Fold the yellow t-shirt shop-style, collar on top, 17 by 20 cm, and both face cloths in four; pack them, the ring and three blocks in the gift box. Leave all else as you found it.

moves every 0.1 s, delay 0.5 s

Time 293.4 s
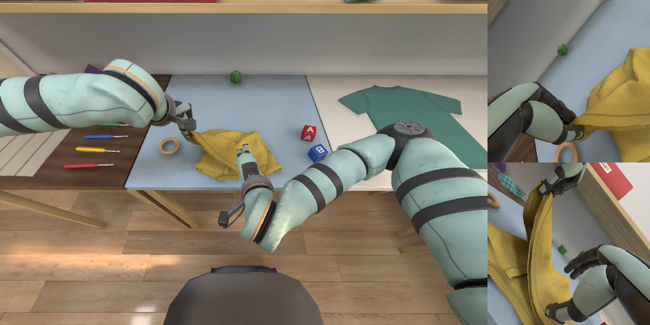C557 R501597306499584554482447583050t513509604i518570605m504571605e573562293 L464582323501600500493500400000t512471606i517458605m502459606e391536275 E500540

R500501504e502498501
R500499506e502496501
R499499507e502495501
R499498506e502496501
R500498505e502498500
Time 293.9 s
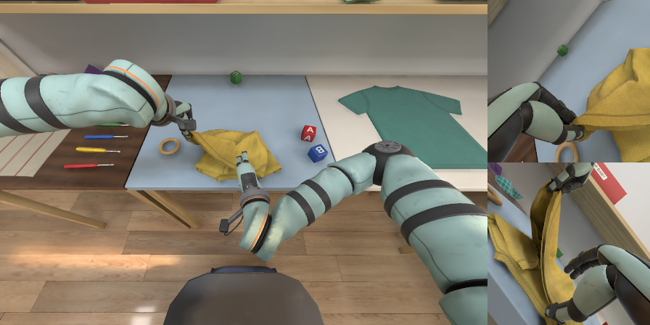C557 R500603306499579562482439577050t513509604i518570605m504571605e572571291 L464582323501600500493500400000t512471606i517458605m502459606e391536275 E500540

hold
hold
hold
hold
hold
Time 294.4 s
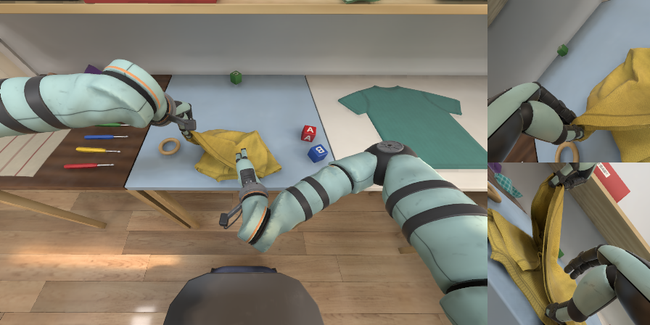C557 R500604310499579561481440577050t513509604i518570605m504571605e574571291 L464582323501600500493500400000t512471606i517458605m502459606e391536275 E500540

hold
R500499500
hold
R500499500
R500498501
R500498501
R500499501
hold
